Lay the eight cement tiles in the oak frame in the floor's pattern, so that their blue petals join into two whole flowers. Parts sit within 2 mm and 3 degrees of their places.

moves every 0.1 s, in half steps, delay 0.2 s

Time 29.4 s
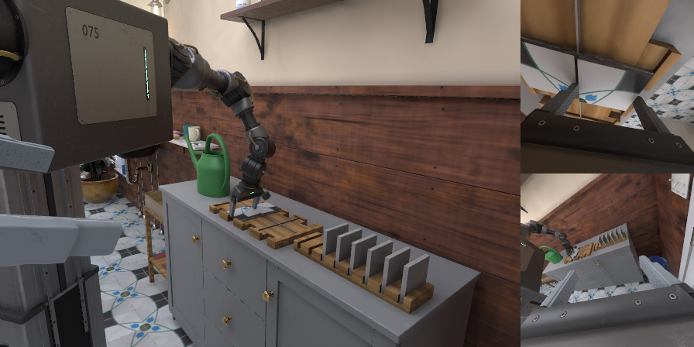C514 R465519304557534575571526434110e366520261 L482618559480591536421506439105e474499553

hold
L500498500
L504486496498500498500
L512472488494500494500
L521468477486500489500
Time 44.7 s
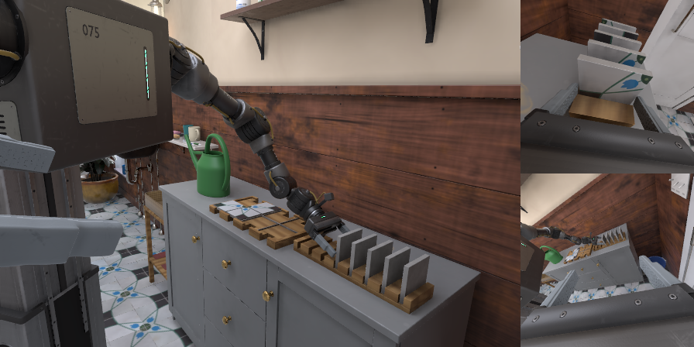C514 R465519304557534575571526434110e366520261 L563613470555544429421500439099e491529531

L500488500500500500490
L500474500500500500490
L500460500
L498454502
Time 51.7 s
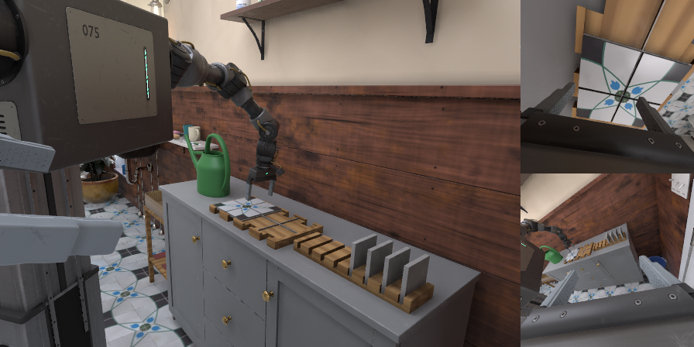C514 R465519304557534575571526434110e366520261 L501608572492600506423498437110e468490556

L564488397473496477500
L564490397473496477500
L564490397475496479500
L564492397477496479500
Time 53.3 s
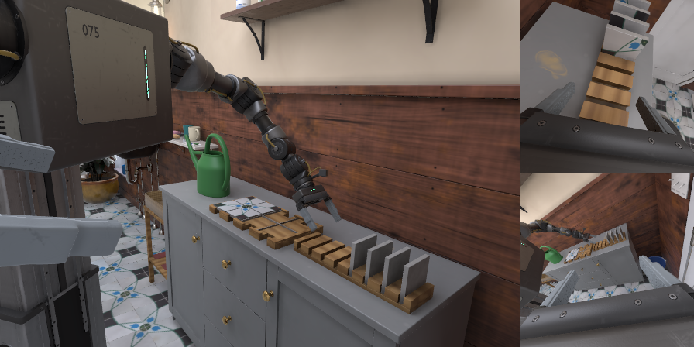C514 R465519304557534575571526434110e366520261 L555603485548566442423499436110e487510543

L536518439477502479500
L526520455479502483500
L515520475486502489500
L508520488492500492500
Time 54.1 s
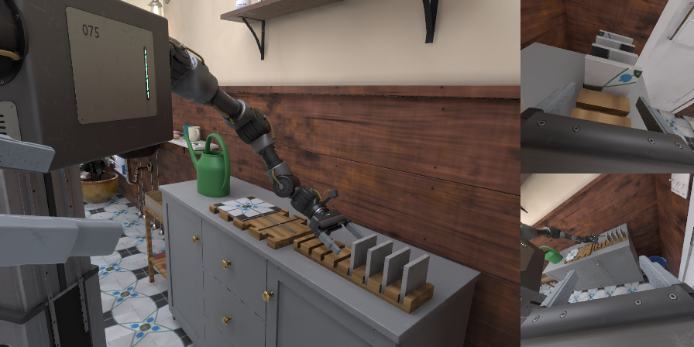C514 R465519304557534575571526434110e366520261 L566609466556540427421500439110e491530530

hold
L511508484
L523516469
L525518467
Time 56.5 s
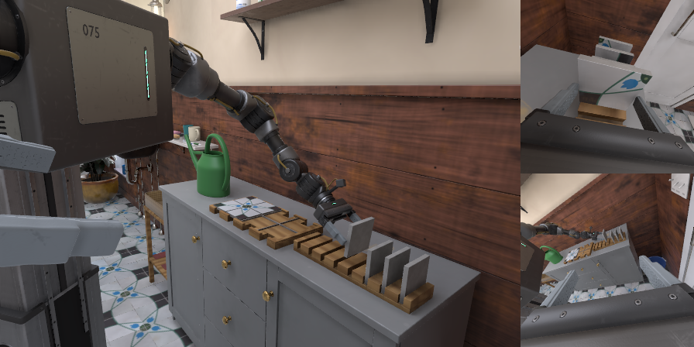C514 R465519304557534575571526434110e366520261 L566601468551554433421500439099e493516536

L444488598527502523500
L444494600529502523500
L442498602529502523500
L442498602527500523500
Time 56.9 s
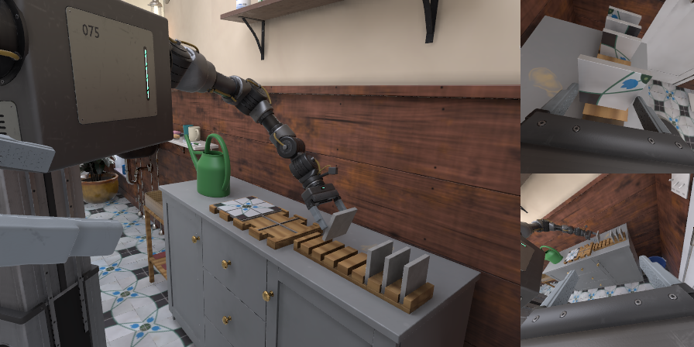C514 R465519304557534575571526434110e366520261 L555598488540574446420499440099e486503546

L442500602527500523500
L442504604529500525500
L444506602529502525500
L446506600529502523500
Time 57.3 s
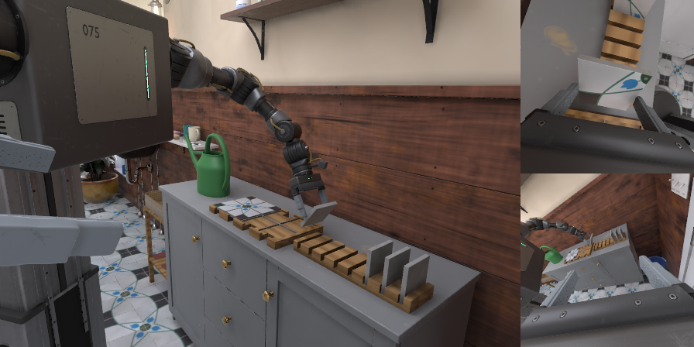C514 R465519304557534575571526434110e366520261 L542599510525589463420498440099e479495551

L448508596529500523500
L450510592529500525500
L453512584531502525500
L457514576531502525500e522502489
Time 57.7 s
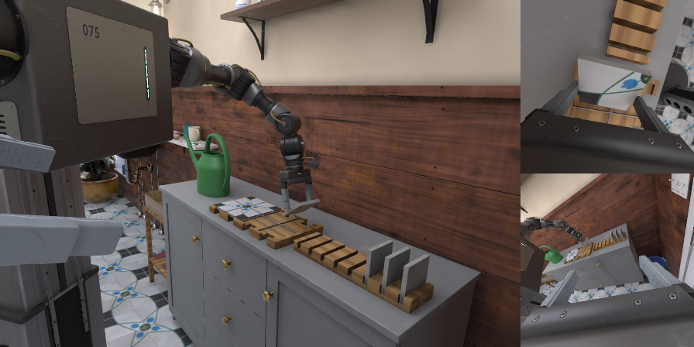C514 R465519304557534575571526434110e366520261 L531600531509598483420497440099e477493552

L463516568531500525500e533508483
L468518561531500525500e541514476
L472520551529502523500
L478520543527502521500
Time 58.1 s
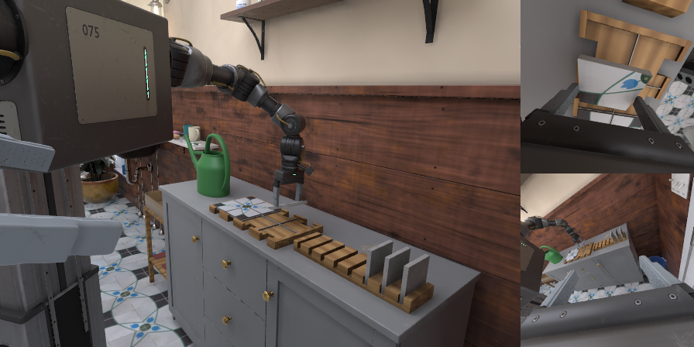C514 R465519304557534575571526434110e366520261 L522604546490599505420495440099e483495549

L483522533523500519500
L489524520519500515500
L492524512514500509500
L496522506
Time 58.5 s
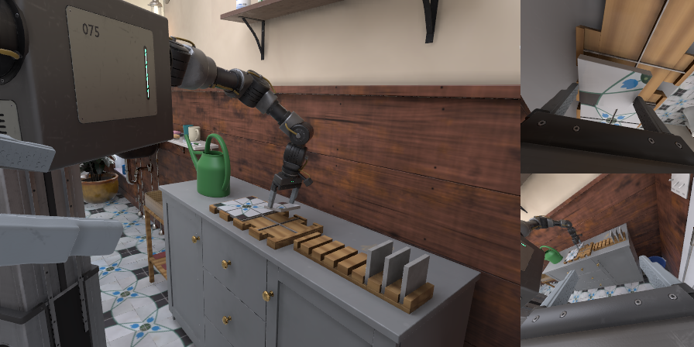C514 R465519304557534575571526434110e366520261 L519609553477595521421494440099e492500543

L498514502502500502500
L500506500
hold
hold
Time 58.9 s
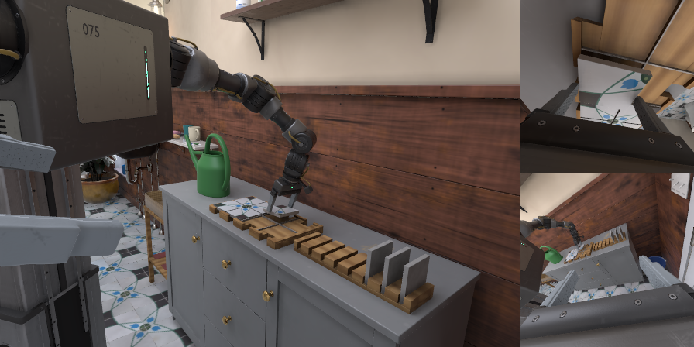C514 R465519304557534575571526434110e366520261 L518613554475594524421495439099e494503540

L500498498
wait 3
L500500500
L500506500
L498510500
L498510500
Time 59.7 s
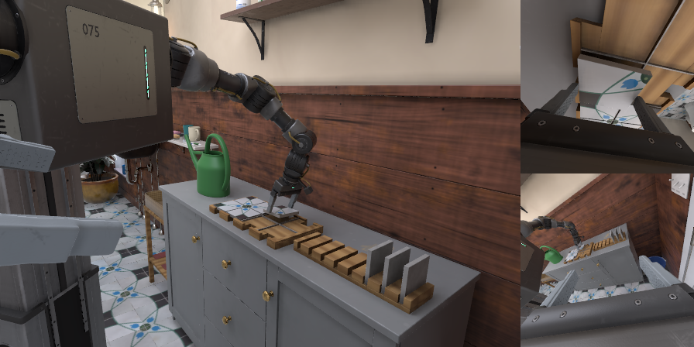C514 R465519304557534575571526434110e366520261 L518613554475594524421495439099e495503540

L500508500500500498500
L500508500
L500506504
L500502506
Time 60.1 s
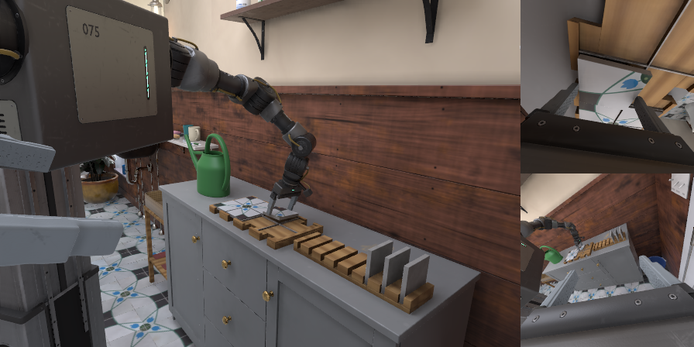C514 R465519304557534575571526434110e366520261 L518616554476594524421495439099e495505539

L500502506504500500500
L500506502508500498500
L500508498510500498500
L500506496508500500500
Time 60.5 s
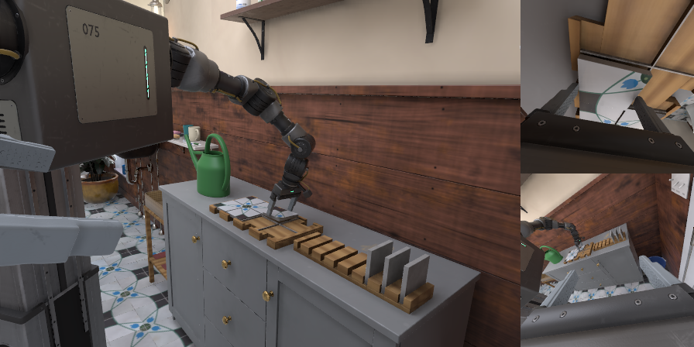C514 R465519304557534575571526434110e366520261 L518617555476593526421496439099e495506538

L500504496
L500502498502500500500
hold
hold
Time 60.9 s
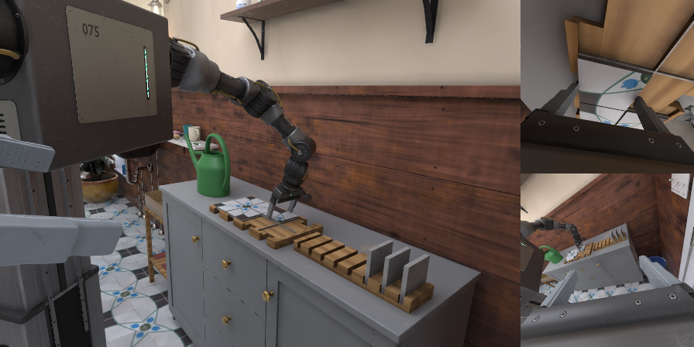C514 R465519304557534575571526434110e366520261 L518618555477592531421500439099e496507537

L498502498500500500511
hold
hold
hold
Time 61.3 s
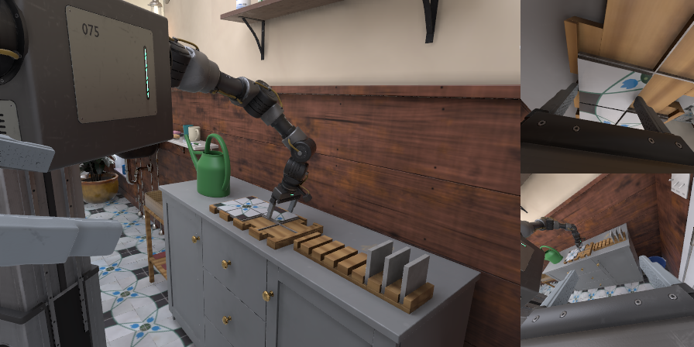C514 R465519304557534575571526434110e366520261 L518619554477592531421500439110e496507537

L502494498498500498500
L508480490496500496500
L511468480490500492500
L517468469484498489500
L522474459479496485500
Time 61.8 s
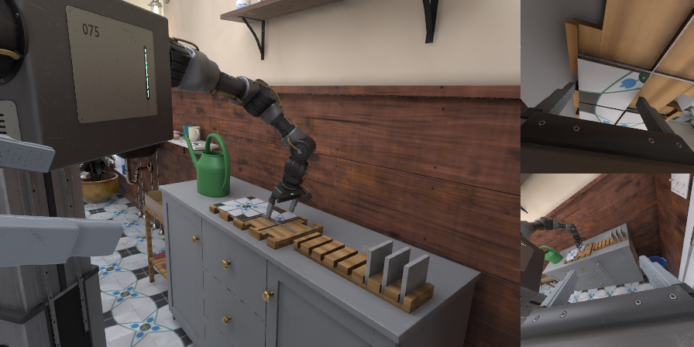C514 R465519304557534575571526434110e366520261 L519616553479593529420501439110e494504540

L532478445475496481500
L537478434473496479500
L539480428471496477500
L541482426471496477500
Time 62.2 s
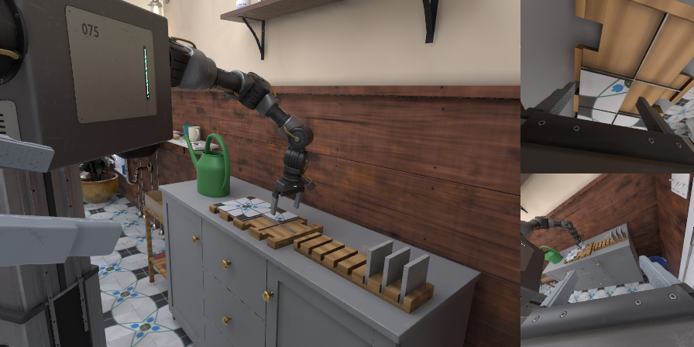C514 R464519304557534575571526434110e366520261 L525610543490599513422500437110e488499545

L543484422471496477500
L547486418471496475500
L551486414471496475500
L553488410471496477500
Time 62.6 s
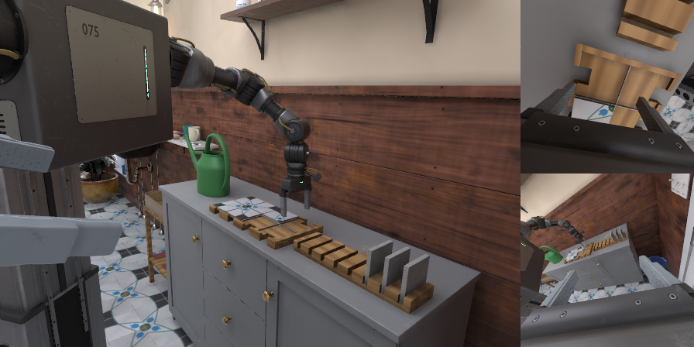C514 R464519304557534575571526434110e366520261 L534606526507599492424500435110e485497548

L554488406471496475500
L554490404471498475500
L556492402471500475500
L556494402473500475500e523524481
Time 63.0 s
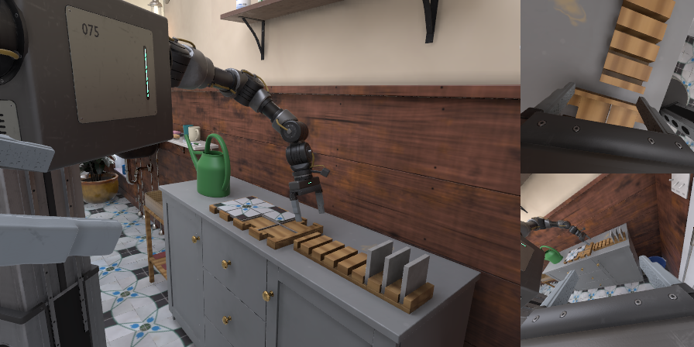C514 R465519304557534575571526434110e366520261 L545604507525593472426500433110e485499547

L554496402473500475500
L554498404471502475500
L550502408471504475500
L547504414473506475500
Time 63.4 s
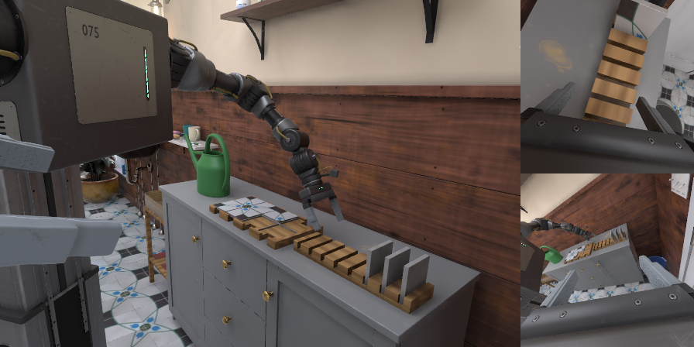C514 R465519304557534575571526434110e366520261 L557602485540579454425499433110e491506542

L545506420473506475500
L541510428473506475500
L534514437473506477500
L526516449475504479500
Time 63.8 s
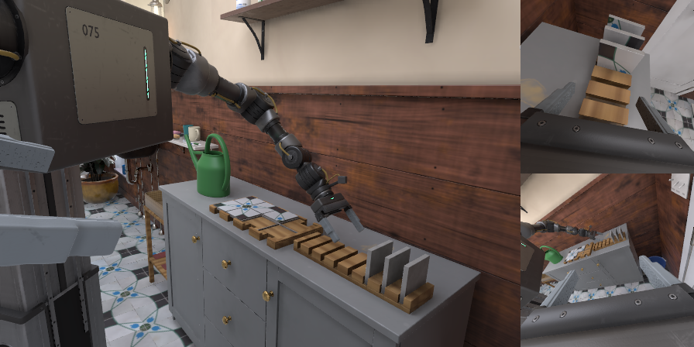C514 R465519304557534575571526434110e366520261 L567603467550560438423499437110e495518534

L519518463479502483500
L513520475485502487500
L508520488490500492500
L502518496494500496500
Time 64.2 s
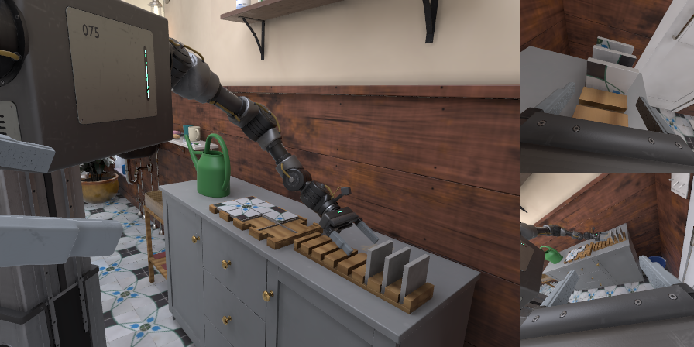C514 R465519304557534575571526434110e366520261 L573606457555542428421500439110e496530525

L500512500
hold
hold
L513510481500500498500
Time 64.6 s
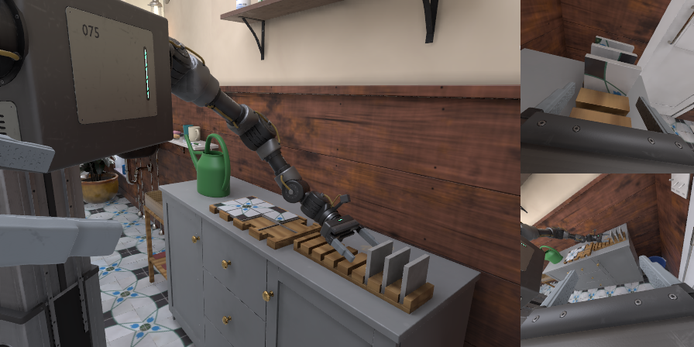C514 R465519304557534575571526434110e366520261 L573609456556538426420500440110e495534523

L525518467
L525516465500500498500
L519510477
L510506488
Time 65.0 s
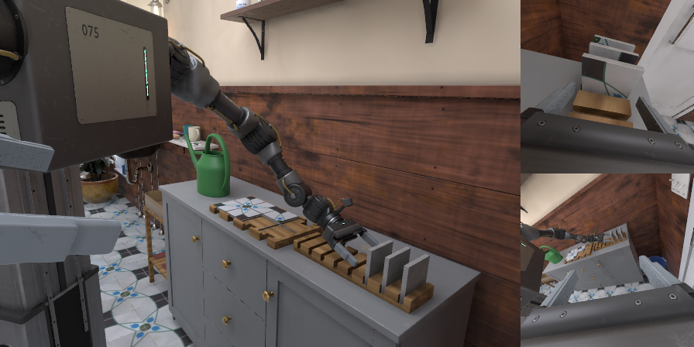C514 R464519304557534575571526434110e366520261 L577612452556537426420500440110e498538516

hold
hold
hold
L500500500500500500460
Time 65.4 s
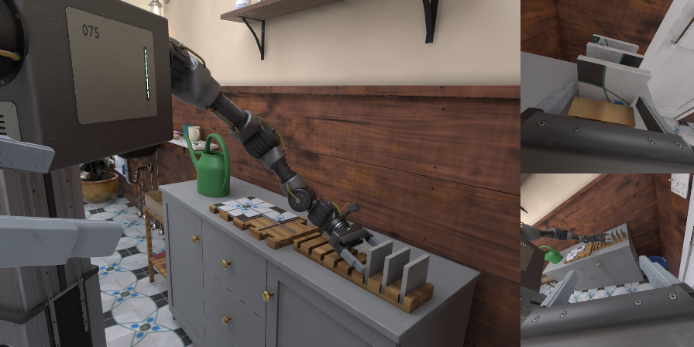C514 R465519304557534575571526434110e366520261 L578613450556537426420501440110e498539514

L500500500500500500460
L500500500500500500460
L498500500500500500460
L498498500500500500490
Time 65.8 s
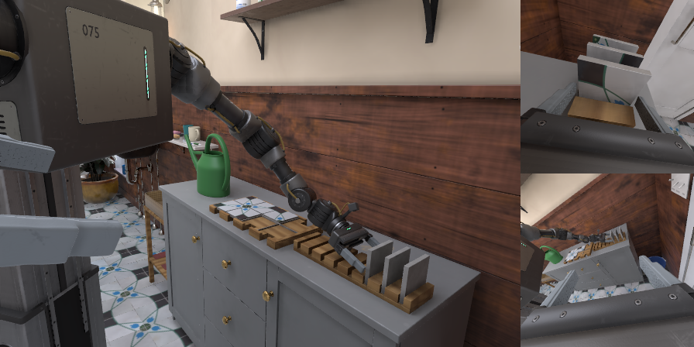C514 R465519304557534575571526434110e366520261 L579613450556537426420501440100e498539514

L498488500500500500490
L500474500500500500490
L500460502
L498456502
